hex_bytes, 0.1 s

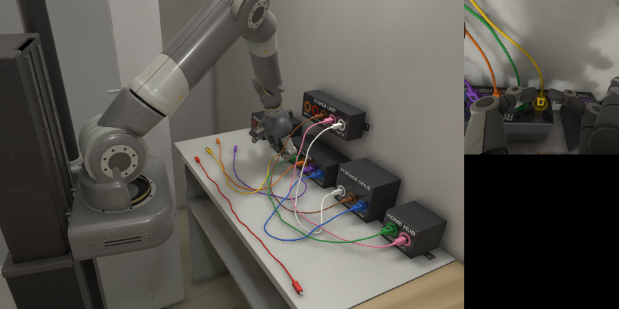R 170 605 1137, 21 96 16, -48 -4 88, 18, tips 0 -20 157, 30 125 156, 0 21 159, -30 125 156. Camera 648, 0 47 88, 100 0 0

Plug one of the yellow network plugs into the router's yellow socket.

8088088018008007FFDB88007F38088008008008007F4804800800800
